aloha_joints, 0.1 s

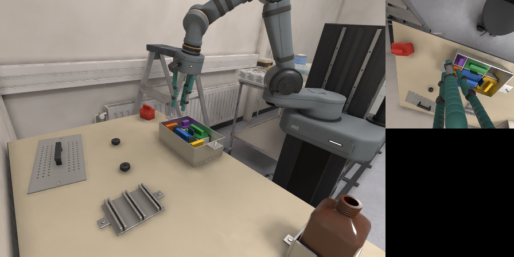R joints 42 3 13 113 -20 53 65, 411 -371 127, 6 -17 -98, -86 49 -13, 32. Torso joints 656. Base. Camera 876 233 409, -60 -66 -45, -76 64 7
[0.735, 0.047, 0.222, 1.973, -0.355, 0.923, 1.139, 0.25, 0.656, 0.000, 0.000, 0.000]

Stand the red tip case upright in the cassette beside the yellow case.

[0.721, 0.137, 0.311, 1.859, -0.386, 0.846, 1.364, 0.25, 0.656, 0.000, 0.000, 0.000]
